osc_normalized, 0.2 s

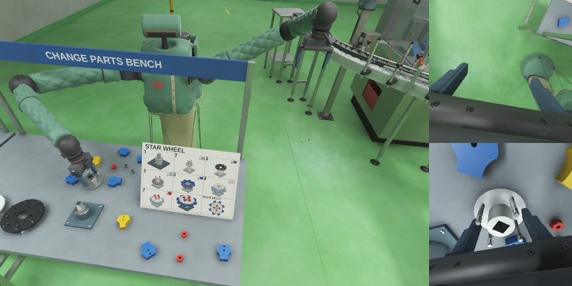R 742 -262 36, 2 17 -99, -99 11 0, 72. L 418 739 514, 0 0 -100, 0 -100 0, 110. Base. Camera 1503 354 970, -75 -2 -66, -5 100 3

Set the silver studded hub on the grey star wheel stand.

[0.008, 0.019, 0.007, -0.172, 0.015, -0.001, -0.32, 0.001, 0.003, -0.002, 0.000, 0.000, 0.000, -1.00, 0.000, 0.000, 0.000]
